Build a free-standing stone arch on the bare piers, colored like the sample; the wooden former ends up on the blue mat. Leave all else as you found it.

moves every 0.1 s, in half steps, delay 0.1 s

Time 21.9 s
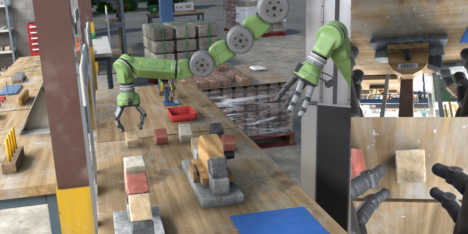C515 R446638726501600499402501481058t518463646i518537646m482537646r482463646e523575719 L584597620447585498503500400126t519574647i518426647m482425647r482574647e667594653

hold
hold
hold
hold
hold
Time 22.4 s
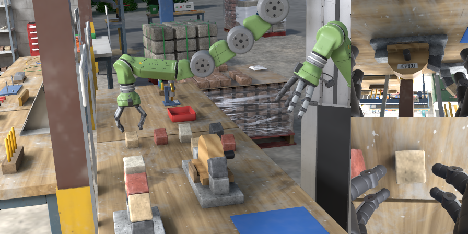C515 R446638726500600500402500480058t518463646i518537646m482537646r482463646e523576719 L584597620447585498503500400126t519574647i518426647m482425647r482574647e667594653

hold
R503520497500498502500
R501542494500496502500
R503554497
R500548498
R504538501
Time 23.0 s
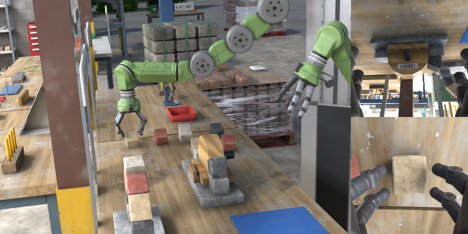C515 R446645725500600500402500479058t518463646i518537646m482537646r482463646e523576719 L584597620447585498503500400126t519574647i518426647m482425647r482574647e667594653

R504522501
R504508501
hold
R502496500
hold
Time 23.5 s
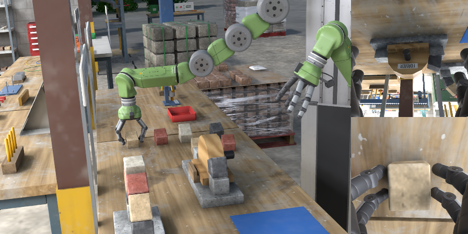C515 R446651725500600500402500479058t518463646i518537646m482537646r482463646e523575719 L584597620447585498503500400126t519574647i518426647m482425647r482574647e667594653

Rt500503500i500497500m500497500r500503500
R502498502t500505500i500495500m500495500r500505500
R503500503500498500500i500495500
R503498503t500505500i500495500m500495500r500505500
R504498501t500505500i500495500m500495500r500505500
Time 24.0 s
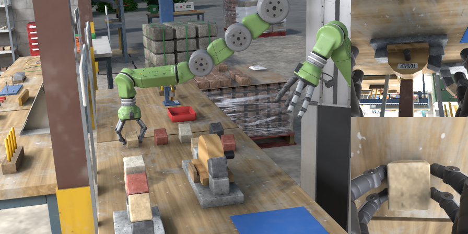C515 R446652725500600500402500478049t518467646i518533647m482533646r482467647e522575719 L584597620447585498503500400126t519574647i518426647m482425647r482574647e667594653

Rt500506499i500491498m500491498r500509498
Rt500519495i500471491m500472491r500528491
Rt500530488i500457480m500457480r500543480
Rt500528489i500460482m500460482r500540482
R505492497t500525491i500464485m500464486r500536486
R512478482500490500500t500522493i500467488m500467488r500532488
R521464462502478500500t500520493i500469489m500469489r500530489
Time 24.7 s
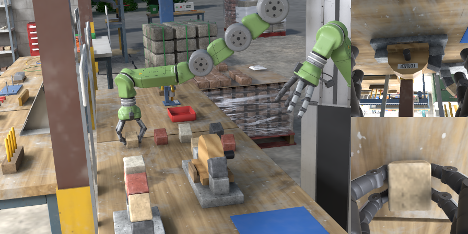C515 R446652725500600500402500478043t518471646i518530646m482530646r482470646e522575719 L584597620447585498503500400126t519574647i518426647m482425647r482574647e667594653

R533456434504462501500t500519494i500470490m500471490r500529490
R542452407503448503500i500471490r500528490
R548448390503440505500m500472491r500528491
R550448380501436506500
R548450378500436510500
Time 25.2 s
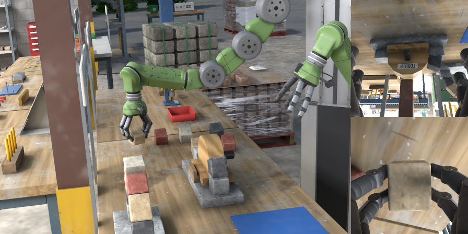C515 R454642706497600502417499444043t518470646i518530646m482530646r482470646e533586709 L584597620447585498503500400126t519574647i518426647m482425647r482574647e667594653

R546450377497434512500
R548448380496434516500
R548448380494434517500i500472491
R548450380494434519500
R548448380493434521500
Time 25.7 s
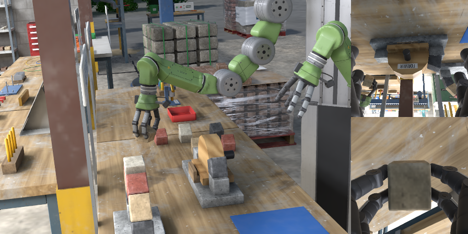C515 R466629674485599495463490408043t518470646i518530646m482530646r482470646e545592699 L584597620447585498503500400126t519574647i518426647m482425647r482574647e667594653

R552450380495434523500t500518495r500527491
R553450385497434524500
R555452385499432522500
R556454388501430521500
R560456389501426521500
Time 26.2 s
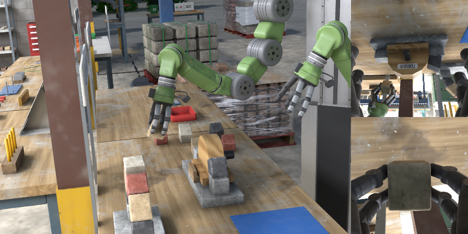C515 R478617643473594479524486404044t518470646i518530646m482530646r482470646e554594690 L584597620447585498503500400126t519574647i518426647m482425647r482574647e667594653

R566460390504424519500
R574464392505420515500
R579472397505418513500
R585482406502416509500
R590492418499416506500
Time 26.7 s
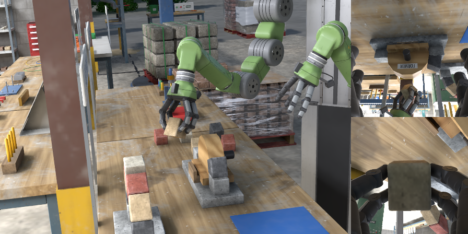C515 R496608613479591465582498443044t518470646i518530646m482530646r482470646e557591680 L584597620447585498503500400126t519574647i518426647m482425647r482574647e667594653

R597510434497416503500
R595526450496420501500
R576538472496442499500
R552538489497466497500
R527526500498484498500
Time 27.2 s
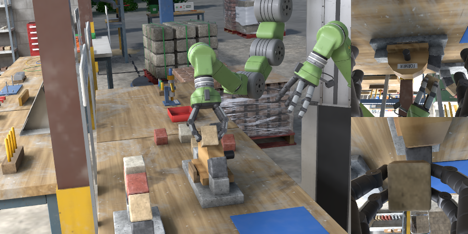C515 R521613596505590457599501512044t518470646i518530646m482530646r482470646e562592677 L584597620447585498503500400126t519574647i518426647m482425647r482574647e667594653

hold
hold
hold
hold
hold
